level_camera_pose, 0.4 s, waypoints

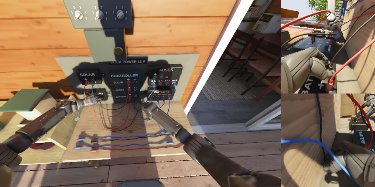R -12 643 491, 12 72 68, -98 0 18, 12, tips 12 22 105, 13 56 106, 5 37 62, -9 34 56, -18 32 50. L -276 543 459, 27 65 71, -90 43 -5, 12, tips 13 -22 105, 13 -57 105, 6 -37 62, -8 -34 56, -18 -33 50. Base. Camera 654, 0 71 70, 100 0 0
R497661373512572568402500518012t500500500i500500500m500500500r500500500l500500500 L431636365527565571410543495012t500500500i500500500m500500500r500500500l500500500 B500500500

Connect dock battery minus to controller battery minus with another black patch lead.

R497661373512572568402500518000t500509500i501490500 Lt500501500i500499500r500500499l499500500
